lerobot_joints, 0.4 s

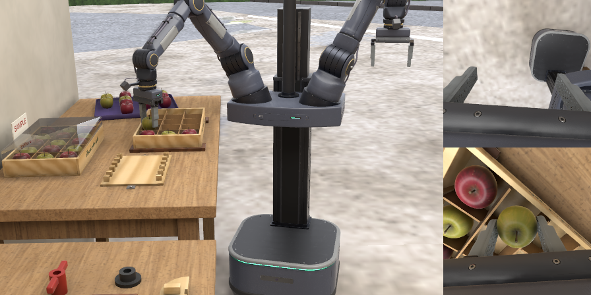R joints 10 38 -17 77 -10 58 12, 520 -409 69, 0 0 -100, -50 -87 0, 53. L joints -17 -20 -31 110 -30 84 -11, 253 400 251, 0 0 -100, 0 -100 0, 110. Torso joints 522. Base. Camera 2260 348 578, -91 -26 -31, -27 96 -3
{"right_j1.pos": 10.2, "right_j2.pos": 38.4, "right_j3.pos": -16.6, "right_j4.pos": 77.5, "right_j5.pos": -9.8, "right_j6.pos": 57.5, "right_j7.pos": 12.1, "right_grip.pos": 48, "left_j1.pos": -16.7, "left_j2.pos": -20.4, "left_j3.pos": -31.0, "left_j4.pos": 110.0, "left_j5.pos": -30.1, "left_j6.pos": 83.7, "left_j7.pos": -10.8, "left_grip.pos": 100, "t1.pos": 522.1, "forward.pos": 0.0, "left.pos": 0.0, "turn_left.pos": 0.0}

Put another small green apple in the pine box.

{"right_j1.pos": 10.5, "right_j2.pos": 39.1, "right_j3.pos": -16.5, "right_j4.pos": 77.7, "right_j5.pos": -9.7, "right_j6.pos": 56.6, "right_j7.pos": 12.1, "right_grip.pos": 43, "left_j1.pos": -16.7, "left_j2.pos": -20.4, "left_j3.pos": -31.0, "left_j4.pos": 110.0, "left_j5.pos": -30.1, "left_j6.pos": 83.7, "left_j7.pos": -10.8, "left_grip.pos": 100, "t1.pos": 522.1, "forward.pos": 0.0, "left.pos": 0.0, "turn_left.pos": 0.0}
